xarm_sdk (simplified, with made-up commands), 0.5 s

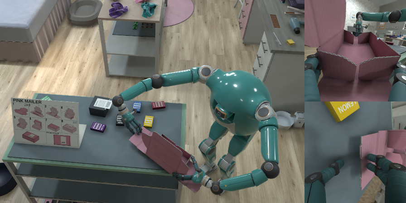R 624 -299 892, -7 63 -77, -15 76 63, 50, tips 0 -34 146, 12 33 147, -12 33 147. L 574 71 890, 18 -98 -5, -98 -18 3, 126, tips 0 88 138, 12 -75 145, -12 -77 144. Base. Camera 1340 680 2467, -45 -52 -73, -76 65 0
right.set_servo_cartesian([623.6, -298.8, 892.4, 140.7, 2.0, -170.8])
right.set_gripper_position(335)
right.move_thumb(0.0, -33.7, 146.0)
right.move_index(11.5, 33.4, 146.7)
right.move_middle(-11.5, 32.9, 146.8)
left.set_servo_cartesian([574.5, 71.1, 890.0, 150.7, -86.9, -50.4])
left.set_gripper_position(850)
left.move_thumb(0.0, 87.5, 138.1)
left.move_index(11.5, -75.2, 144.6)
left.move_middle(-11.5, -77.0, 144.1)
base.move(0.0, 0.0, 0.0)

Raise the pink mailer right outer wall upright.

right.set_servo_cartesian([622.2, -295.3, 894.3, 137.7, 2.5, -171.6])
right.set_gripper_position(268)
right.move_thumb(0.0, -27.7, 146.0)
right.move_index(11.5, 28.3, 146.7)
right.move_middle(-11.5, 27.9, 146.8)
left.set_servo_cartesian([573.0, 71.3, 891.1, 149.1, -87.0, -48.8])
left.move_thumb(0.0, 73.6, 145.0)
left.move_index(11.5, -61.9, 149.0)
left.move_middle(-11.5, -67.8, 147.6)
